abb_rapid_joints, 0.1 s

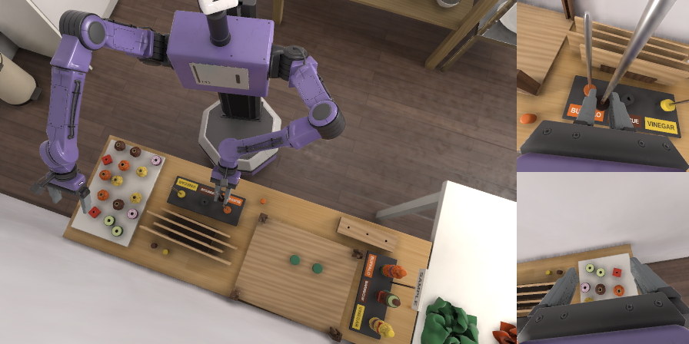R joints 160 16 -8 92 -10 -33 -163, 631 -403 253, 60 -13 -79, -20 -98 0, 94. L joints 119 27 55 120 34 66 81, 535 46 87, 70 -12 -71, -18 -98 -1, 26. Torso joints 699. Base. Camera 701 207 1303, -23 -3 -97, -12 99 0
T_ROB_R: MoveAbsJ [160.3,15.7,-7.7,92.2,-10.2,-33.0,-163.4], vmax, fine, tool0;
T_ROB_R: g_MoveTo 94.0;
T_ROB_L: MoveAbsJ [119.5,27.4,55.0,119.7,33.6,66.0,81.0], vmax, fine, tool0;
T_ROB_L: g_MoveTo 25.6;
Set_torso [698.8];
Set_base [0.0,0.0,0.0];

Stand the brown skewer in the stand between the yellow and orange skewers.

T_ROB_L: MoveAbsJ [115.1,17.1,58.9,107.8,37.5,65.2,79.1], vmax, fine, tool0;
T_ROB_L: g_MoveTo 19.6;
